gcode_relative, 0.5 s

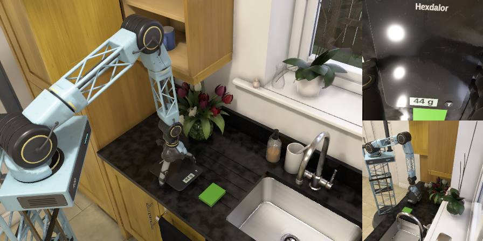R 458 363 56, -2 -2 -100, 71 71 -3, 152, tips 0 -89 177, 30 101 171, 0 101 171, -30 101 171. Camera 546 -774 1314, -2 77 -64, 100 -3 -8

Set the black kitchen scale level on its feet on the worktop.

G91 G1 X-10.5 Y10.5 Z-32.0 A0.0 B0.0 C0.0 S151.3
M100 (thumb) 0.0 -1.1 0.5
M100 (middle) 0.0 -1.3 1.1
M100 (ring) 0.0 -1.2 1.0
